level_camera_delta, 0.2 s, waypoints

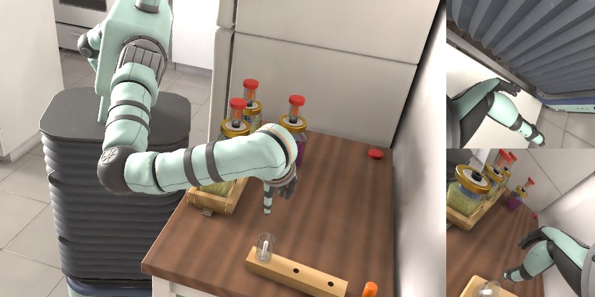R 150 563 679, 1 100 1, 57 -1 82, 52, tips 13 7 105, 18 71 106, 4 73 105. L -207 1008 1488, 0 100 0, -68 0 73, 81, tips 13 10 103, 18 -89 104, 3 -89 105. Base. Camera 1521, 4 55 84, 100 -8 0

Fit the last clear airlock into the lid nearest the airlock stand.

R484535454499497501493t500502500i500498500m500498500 L500500500500499500500 B500500500
